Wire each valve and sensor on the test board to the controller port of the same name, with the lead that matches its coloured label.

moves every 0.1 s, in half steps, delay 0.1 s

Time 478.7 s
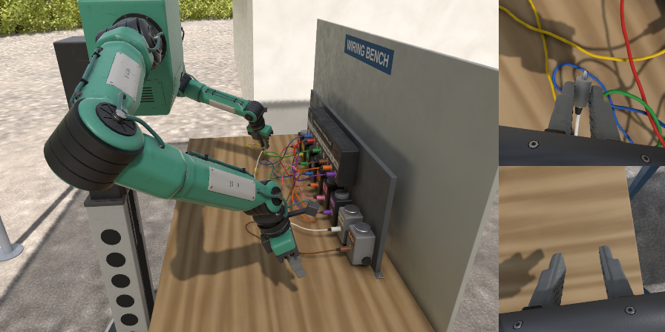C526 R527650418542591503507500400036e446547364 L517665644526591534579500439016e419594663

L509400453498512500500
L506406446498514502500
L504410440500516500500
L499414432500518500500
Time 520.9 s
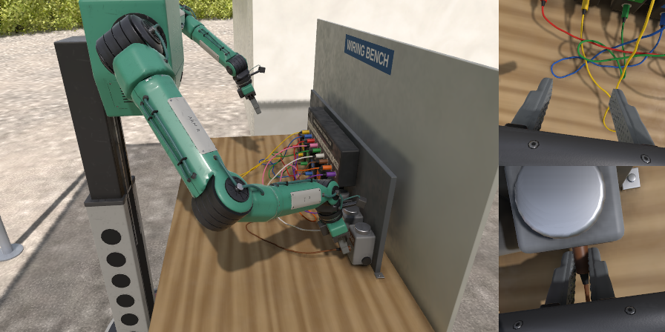C526 R568679471537593503508500400014e483597408 L508622638541591503507500400060e421527686

hold
hold
R494498500500500500522
hold
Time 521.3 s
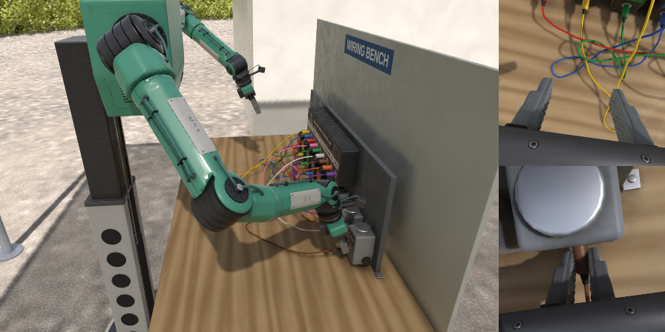C526 R568679470538592503509500400014e483597408 L508622638541591503507500400060e421526686

hold
R498498498
R496496498
R486478497
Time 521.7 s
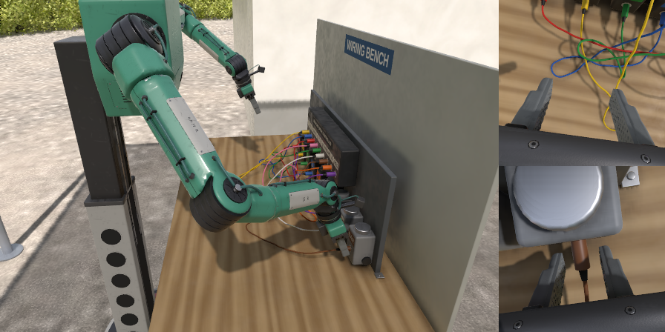C526 R567678470538593503509500400036e482597408 L508622638541591503507500400060e421526686

R470456496
R454436491
R445426484500500500524
R439422476e474460442
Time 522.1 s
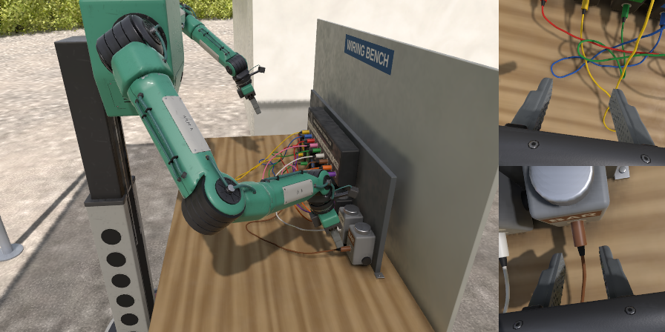C526 R560668469538592503509500400037e479594402 L508622638541591503507500400060e421526686

R440424468e472454438
R440428462e468450440
R441430458
R441430458
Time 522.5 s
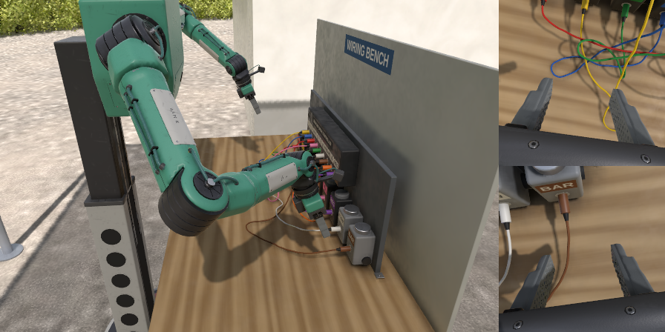C526 R547652462538592503509500400060e472585389 L508622638541591503507500400060e421527686

R439430458
R441428458
R441430458
R443432458
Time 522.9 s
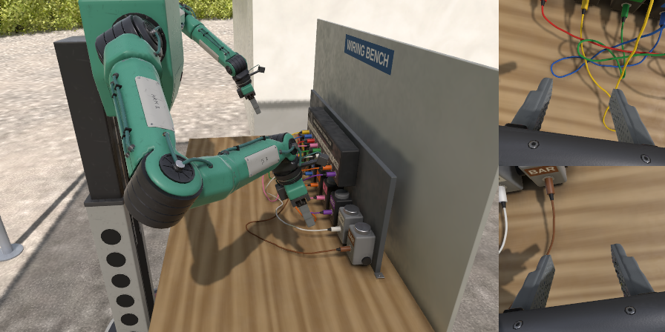C526 R535636453538592503509500400060e463571376 L508622638541591503507500400060e421527686

R445434460
R450444467502500500500
R462456475
R479474487
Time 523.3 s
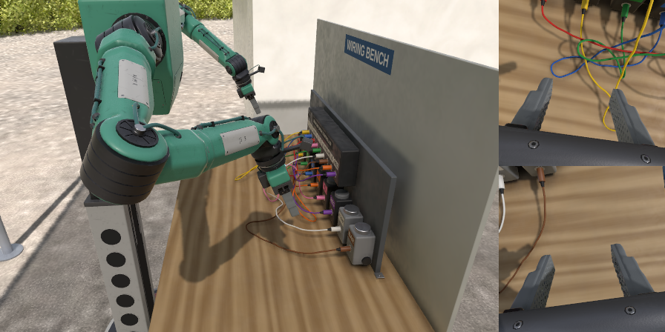C526 R523623445538592504509500400060e454555367 L508622638541591503507500400060e421527686

hold
hold
R500500498
hold
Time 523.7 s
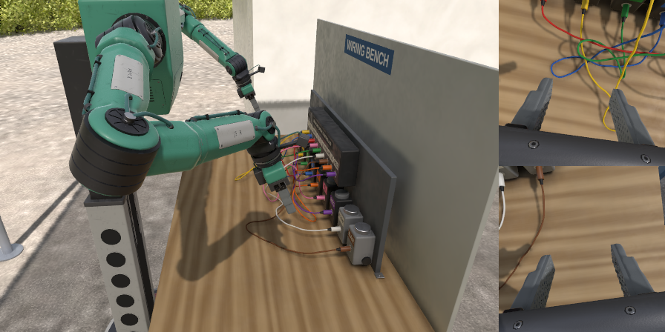C526 R522622444538592504509500400060e452550366 L508622638541591503507500400060e421527686

hold
R496498500
hold
hold
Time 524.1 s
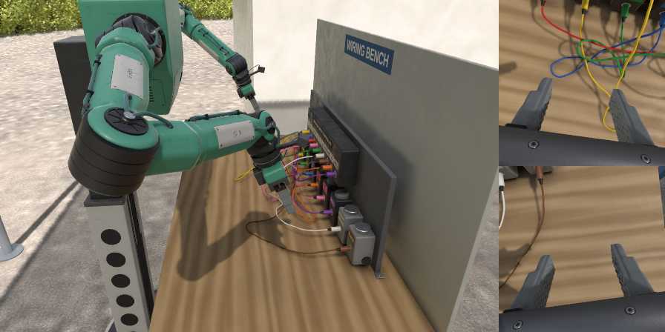C526 R522621444538592504509500400060e452550366 L508622638541591503507500400060e421527686

L498498500
hold
hold
hold
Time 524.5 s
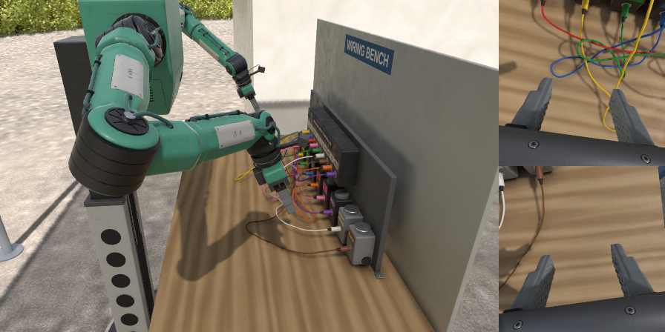C526 R522622444538592504509500400060e452550366 L508622638541591503507500400060e421527686

hold
hold
hold
hold
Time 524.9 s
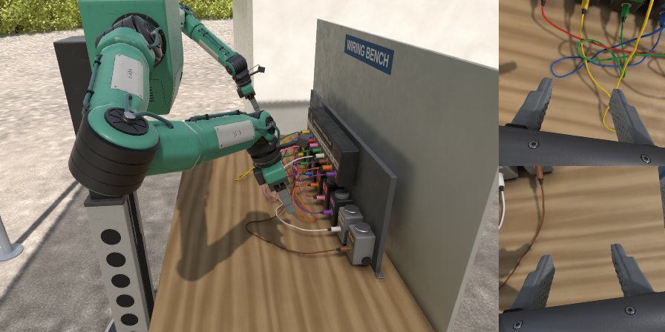C526 R522621444538592504509500400060e452550366 L508622638541591503507500400060e421527686

done
